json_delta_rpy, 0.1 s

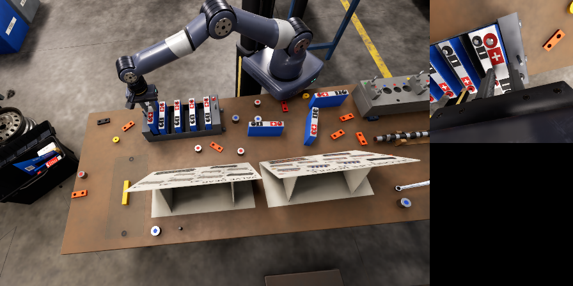R -106 -627 1004, 0 0 -100, -51 -86 0, 26. Base. Camera 526 -678 1756, -39 21 -90, 58 81 -7

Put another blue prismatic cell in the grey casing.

{"arm": {"position": {"x": 0.0, "y": -0.1, "z": -10.5}, "grip": 0.00}}
